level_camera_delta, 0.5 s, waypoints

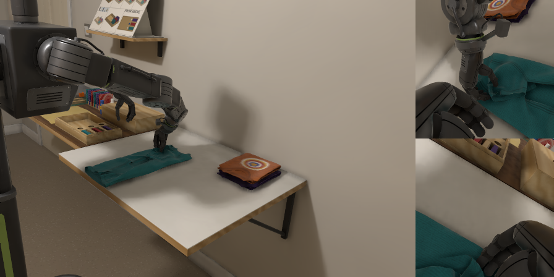R -171 577 1372, -6 98 -19, -56 12 82, 24, tips 13 21 105, 18 58 105, 3 58 105, -11 58 102, -23 60 91. L -316 445 1348, -15 97 -22, -93 -21 -29, 25, tips 13 -21 104, 18 -58 105, 3 -58 105, -10 -58 102, -23 -60 92. Base. Camera 1385, 2 35 94, 100 -7 0

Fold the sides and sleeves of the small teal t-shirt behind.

R503486495504501503499t500500500i500501500m500500500r500500500l500499501 L501500499t500501500i500500501m500499500r499501500l500500500 B500500500
